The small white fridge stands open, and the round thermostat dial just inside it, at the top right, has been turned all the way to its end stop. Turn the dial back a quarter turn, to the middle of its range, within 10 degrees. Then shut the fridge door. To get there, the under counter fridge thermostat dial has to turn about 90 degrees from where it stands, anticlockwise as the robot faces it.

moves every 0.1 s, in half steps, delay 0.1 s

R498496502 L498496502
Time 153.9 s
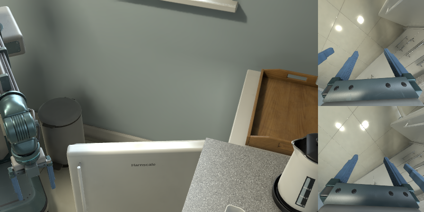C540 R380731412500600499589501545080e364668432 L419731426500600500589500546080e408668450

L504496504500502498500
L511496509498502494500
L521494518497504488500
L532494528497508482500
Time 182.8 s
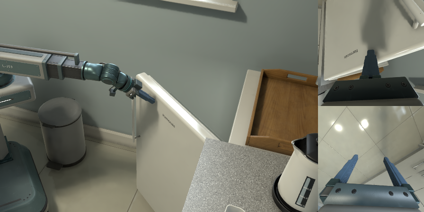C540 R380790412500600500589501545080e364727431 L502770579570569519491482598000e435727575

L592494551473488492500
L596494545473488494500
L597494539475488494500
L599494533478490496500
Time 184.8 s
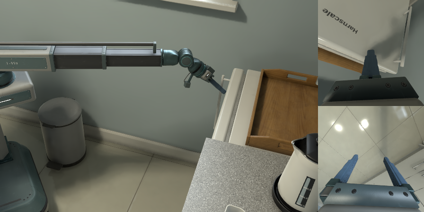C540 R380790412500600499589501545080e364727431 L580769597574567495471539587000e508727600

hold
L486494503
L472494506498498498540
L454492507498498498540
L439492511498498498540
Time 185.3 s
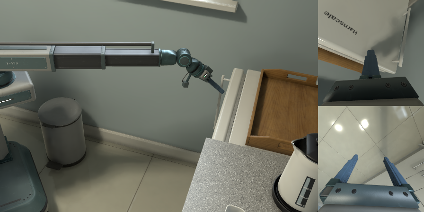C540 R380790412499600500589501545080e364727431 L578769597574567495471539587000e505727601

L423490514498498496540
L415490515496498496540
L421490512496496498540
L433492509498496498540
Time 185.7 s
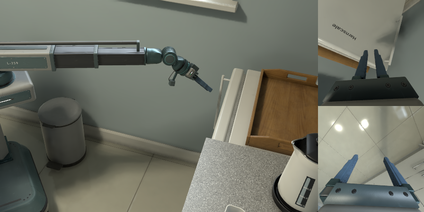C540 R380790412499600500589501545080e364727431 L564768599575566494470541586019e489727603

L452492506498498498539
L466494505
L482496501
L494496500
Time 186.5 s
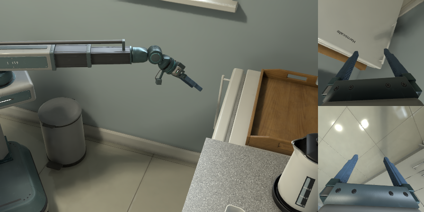C540 R380790412499600500589501545080e364727431 L550768601576564495469544584080e476727604

hold
hold
hold
hold
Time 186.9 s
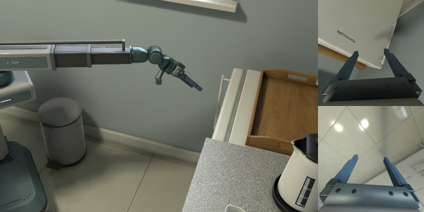C540 R380790412500600499589501545080e364727431 L550768601576564495469544584080e476727604

done
